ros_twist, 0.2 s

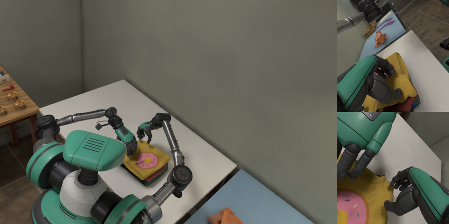R 578 63 130, -1 -13 -99, 9 99 -13, 39, tips 15 20 124, 21 74 125, 4 74 125, -12 75 122, -28 77 109. L 437 85 129, -1 -17 -99, 8 98 -17, 40, tips 15 -20 124, 21 -74 125, 4 -74 125, -12 -75 122, -27 -77 109. Base. Camera -355 -477 1197, 71 33 -61, 54 -82 18

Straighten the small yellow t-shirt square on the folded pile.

right_twist: {linear: {x: -0.003, y: -0.002, z: -0.046}, angular: {x: 0.00, y: 0.00, z: 0.00}}
right_gripper: {position: 0.039}
right_thumb: {thumb_x: 0.000, thumb_y: 0.000, thumb_z: 0.000}
right_index: {index_x: 0.000, index_y: 0.000, index_z: 0.000}
right_middle: {middle_x: 0.000, middle_y: 0.000, middle_z: 0.000}
right_ring: {ring_x: 0.000, ring_y: 0.000, ring_z: 0.000}
right_little: {little_x: 0.000, little_y: 0.000, little_z: 0.000}
left_twist: {linear: {x: -0.002, y: -0.003, z: -0.045}, angular: {x: 0.05, y: -0.01, z: 0.01}}
left_gripper: {position: 0.039}
left_thumb: {thumb_x: 0.000, thumb_y: 0.000, thumb_z: 0.000}
left_index: {index_x: 0.000, index_y: 0.000, index_z: 0.000}
left_middle: {middle_x: 0.000, middle_y: 0.000, middle_z: 0.000}
left_ring: {ring_x: 0.000, ring_y: 0.000, ring_z: 0.000}
left_little: {little_x: 0.000, little_y: 0.000, little_z: 0.000}
cmd_vel: {linear: {x: 0.000, y: 0.000}, angular: {z: 0.00}}
